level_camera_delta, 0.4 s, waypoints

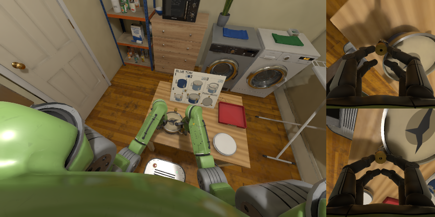R 162 763 277, -1 100 0, -19 0 98, 21, tips 19 -18 146, 18 19 146, -18 7 142, -18 -7 142. L -17 762 313, 1 100 1, 75 -1 66, 23, tips 18 20 146, 18 -19 146, -18 -15 145, -18 16 145. Base. Camera 1631, 0 86 51, 100 0 0

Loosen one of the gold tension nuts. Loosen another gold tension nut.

R491499512500402500485t500515495i500480492m500494498r500506498 L506499513501402500483t500486495i500520491m500516494r500484494 B500500500
